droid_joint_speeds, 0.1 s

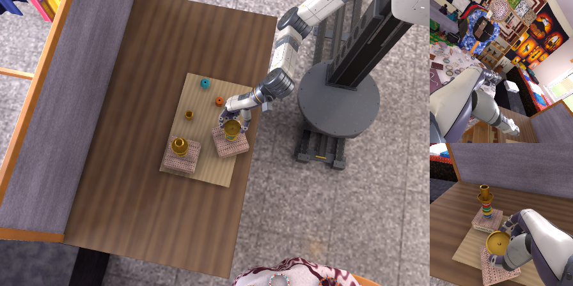R joints 11 30 12 102 -7 -84 93, 548 -545 178, 56 -4 -83, -6 -100 0, 33, tips 15 13 124, 16 79 125, 6 44 64, -10 42 56, -22 41 51. L joints 52 13 -18 117 38 -74 92, 586 18 552, 25 -95 -20, -97 -26 -2, 96, tips 15 12 123, 21 -106 124, 4 -106 125, -13 -107 122, -28 -104 102. Torso joints 843. Camera 947 -542 1409, -26 -4 -96, -20 98 2

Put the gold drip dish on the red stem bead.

[-0.02, -0.02, 0.00, -0.04, -0.02, 0.06, 0.02, 0.81, 0.000, 0.000, 0.000, 0.000, 0.000, 0.000, 0.000, 0.000, 0.000, 0.000, 0.000, 0.000, 0.000, 0.000, 0.000, 0.00, 0.00, 0.00, 0.00, 0.00, 0.00, 0.00, 0.00, 0.000, 0.000, 0.000, 0.000, 0.000, 0.000, 0.000, 0.000, 0.000, 0.000, 0.000, 0.000, 0.000, 0.000, 0.000, 0.000]
